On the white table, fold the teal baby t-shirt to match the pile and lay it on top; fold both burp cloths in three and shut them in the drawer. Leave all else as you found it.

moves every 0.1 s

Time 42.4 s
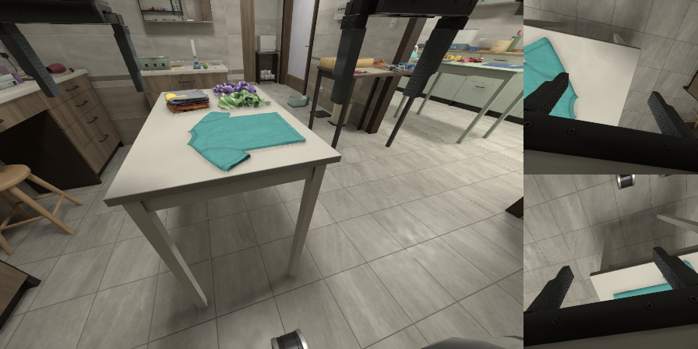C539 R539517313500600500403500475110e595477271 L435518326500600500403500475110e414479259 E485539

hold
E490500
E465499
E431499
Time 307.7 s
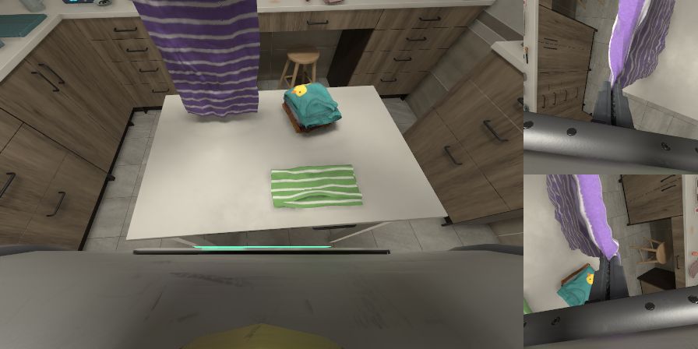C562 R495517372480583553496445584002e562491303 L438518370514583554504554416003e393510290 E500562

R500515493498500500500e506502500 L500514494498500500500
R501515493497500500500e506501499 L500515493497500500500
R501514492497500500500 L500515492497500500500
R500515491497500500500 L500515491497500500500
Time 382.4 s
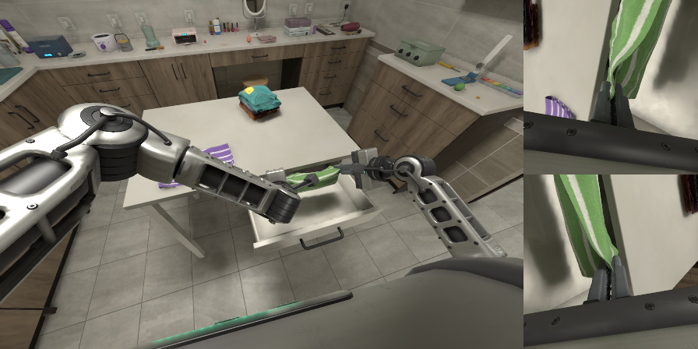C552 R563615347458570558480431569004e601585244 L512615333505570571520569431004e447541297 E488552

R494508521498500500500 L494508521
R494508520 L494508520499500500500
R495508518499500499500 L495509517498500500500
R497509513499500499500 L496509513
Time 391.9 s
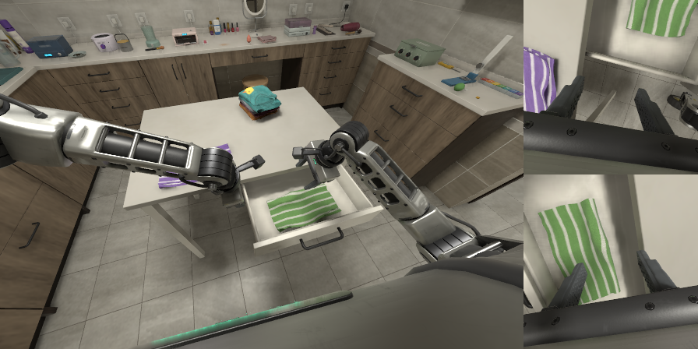C552 R532614337476594525474469592076e590588271 L480614323507594533526530408076e414530291 E488552

R471498504498501497500e480502524 L471498504497500501500
R471499505498501498503e486495526 L471499504497499501503
R472499505499500498500e487493523 L471499505498499502500
R471500504499500499503e485493522 L471501504498500501503
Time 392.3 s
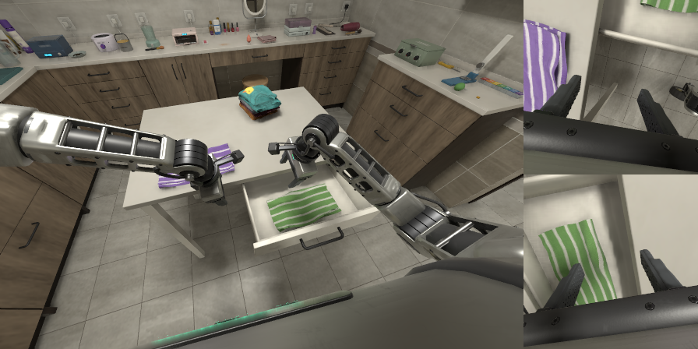C552 R519613339480595522473473593081e582586282 L467613324505595529526527407081e406527287 E488552

R470500504499500499500e484493520 L471501504499500501500
R470501504499500499503e484492520 L471500504499499501503
R471501504e480495517 L471501504
R471501504500501499503e478495516 L470502504498500501503
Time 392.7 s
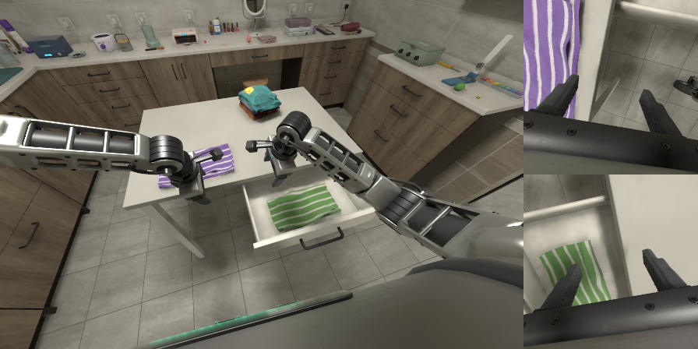C552 R507613341481596521473474593084e574583291 L456613326505596528527526407084e398525281 E488552

R470501503499500499500e478493516 L471501504498500501500
R471501504499500499504e479490517 L471501504499500501503
R471502503e477492514 L471502504499500501500
R470502503500500499503 L471503504498499501503
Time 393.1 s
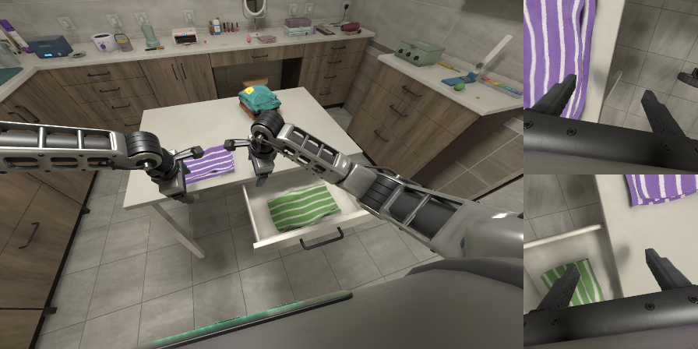C552 R492614343484597520473476593094e564580298 L441614328503597526526524407093e392524276 E488552

R470503503499500499500 L470503504
R471503503499500499503 L470503503499500501503
R471503503500500499500 L470504502499500501500
R471504503500501498503 L471505503498500501504
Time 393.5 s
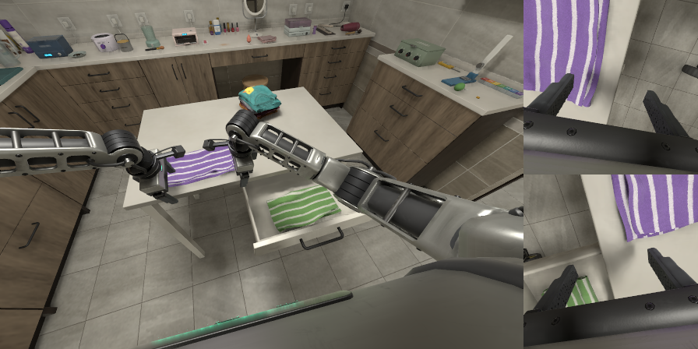C552 R481615344485597519473477594097e551578301 L430615329502597524527523406096e387525271 E488552

R470505503 L471506503
R472505503499500499500e475488506 L472505503499499501500e491509489
R483503502e486490506 L483503501
R495501501 L495501500
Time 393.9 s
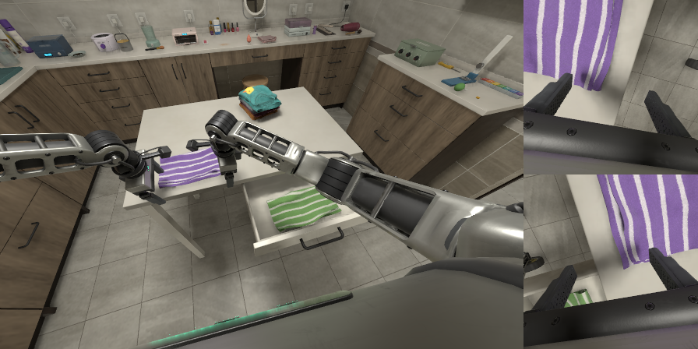C552 R470617346488598518473479594100e541573303 L419618330501598522527521406100e384528267 E488552

hold
hold
hold
hold
R499505503500500500503 L499505502
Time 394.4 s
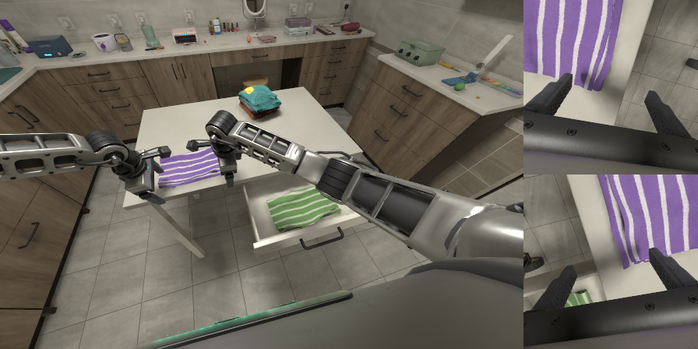C552 R470617346487598518473479594100e541573303 L419617331501598522527521406100e384527267 E488552

R498509506500500500504 L498509504500500500503
R498510507 L498511504
R498509505 L499510504
R498509504 L499509503
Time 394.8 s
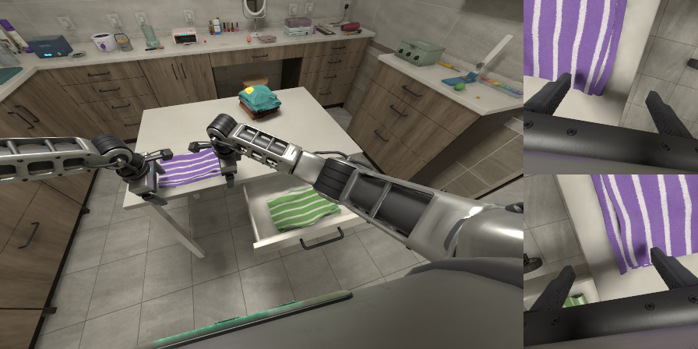C552 R469621348488598518473479594104e539573303 L418622332501598522527521406103e385530268 E488552

R499509503 L499508502
R499508502 L500509501
R500508500500500500503 L500508501500500500503
R500508500 L500508500
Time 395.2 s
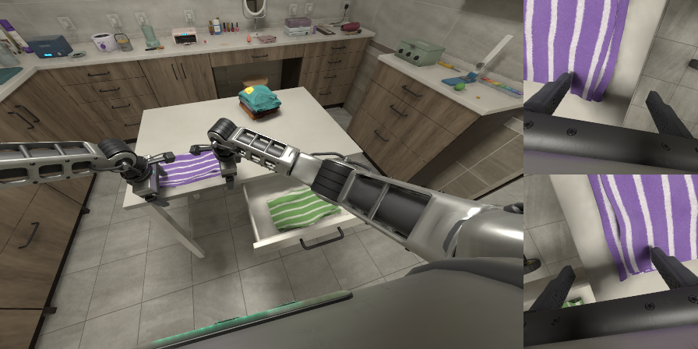C552 R469625349487598518473479594107e538573303 L418625333501598522527521406106e386532269 E488552

R500508500 L500508500
R500506500 L499506500
R500504500 L499503500
hold
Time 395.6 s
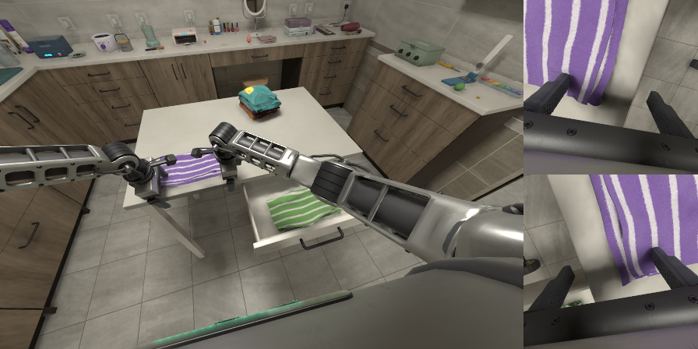C552 R469628349487597518473479594107e538574302 L418628333501597522527521406106e386533270 E488552

hold
hold
R504501501 L503502500
R508501502 L507502501
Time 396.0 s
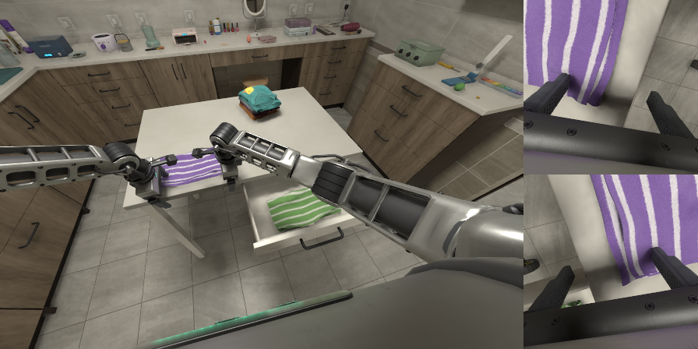C552 R470628349487597519473479594107e538574302 L419628334500597523527522406107e387533270 E488552

R510501503 L511502502
R511501503 L513502502
R514501503 L514502502
R516501504500500500500 L516502502
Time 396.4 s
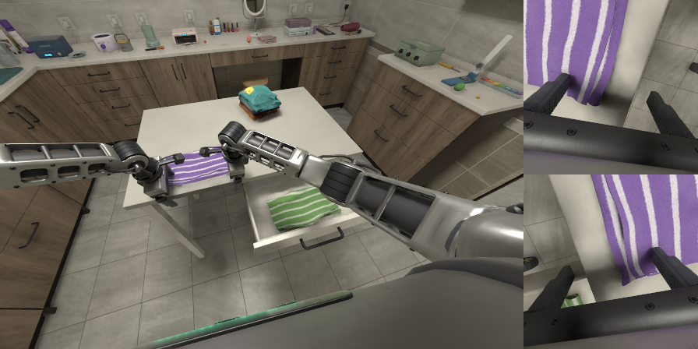C552 R475628351487597519473478594107e543575303 L424628335500597523527522406107e389534273 E488552

R518501504 L520502503500501499500
R520501505 L522502504
R523501506 L524502505
R525501506500500501500e521504497 L526502505
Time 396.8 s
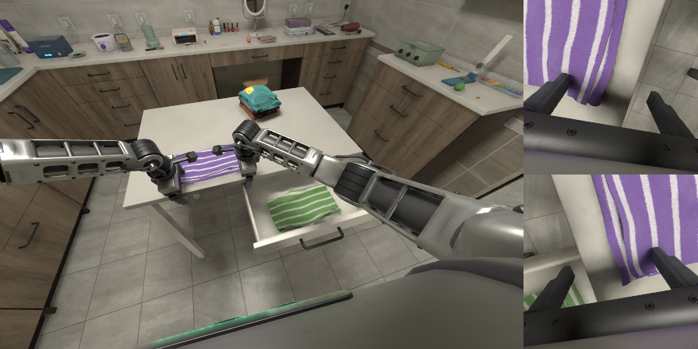C552 R485628353487597519473478594107e551576303 L433628337501597524527523406107e393535277 E488552

R527501506e522504496 L529502506
R528501507e522502497 L530502506500500499500
R530501508 L531502506
R530501507 L532502507e520502514
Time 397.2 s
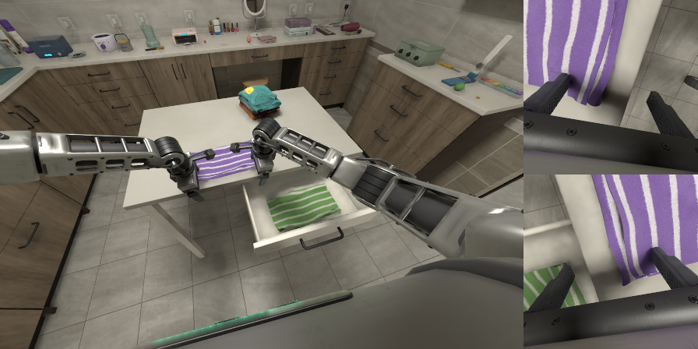C552 R496628355486597519473477594107e561577302 L444628339501597525527523407107e400536283 E488552

R531501507500500501500 L533502507e523502515
R532501507 L533502507e524504514
R532501508 L534502507500501499500e523505512
R531501508 L534502507
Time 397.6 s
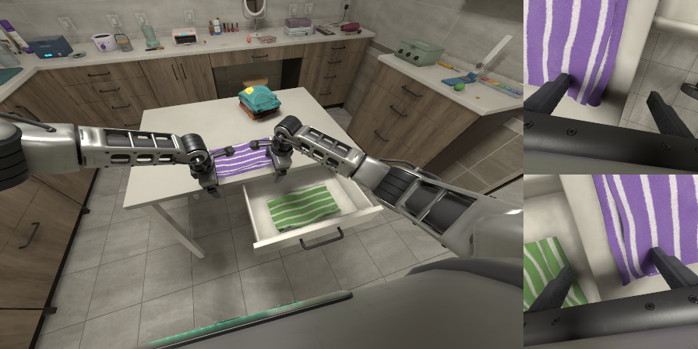C552 R511628359485597520473477593107e572576300 L460628343502597525527524407107e411538289 E488552

R531501507 L533502507
R532501507 L533502506
R531501507500500501500 L532502506499500499500
R530501506500500501497 L531502505500500499497
